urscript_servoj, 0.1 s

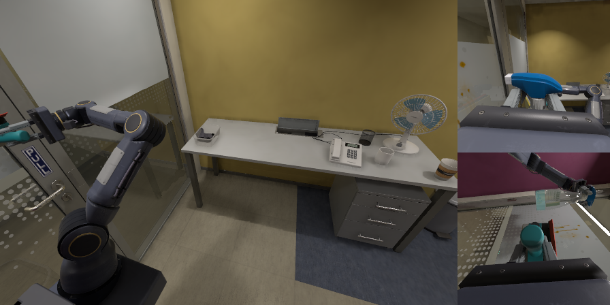R joints -58 -33 -69 99 40 79 0, 353 -295 1348, 37 93 0, 0 -1 100, 30. L joints 18 33 98 60 -9 55 145, 382 -46 1599, 6 -100 -2, -99 -6 -12, 47. Torso joints 581. Base. Camera -454 -57 1607, 30 -76 -58, -94 -33 -6
servoj([-1.0037, -0.5695, -1.2002, 1.7220, 0.7024, 1.3785, 0.0022]) # right
rq_move(185) # right
servoj([0.3108, 0.5753, 1.7123, 1.0548, -0.1576, 0.9635, 2.5297]) # left
rq_move(146) # left
set_torso([0.581])
set_base([0.000, 0.000, 0.0000])

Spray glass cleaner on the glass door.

servoj([-1.0050, -0.5721, -1.2003, 1.7235, 0.7047, 1.3766, -0.0020]) # right
rq_move(255) # right
servoj([0.3864, 0.5737, 1.7455, 1.1338, -0.1436, 0.9142, 2.5213]) # left
rq_move(122) # left
set_base([0.000, 0.000, 0.0005])
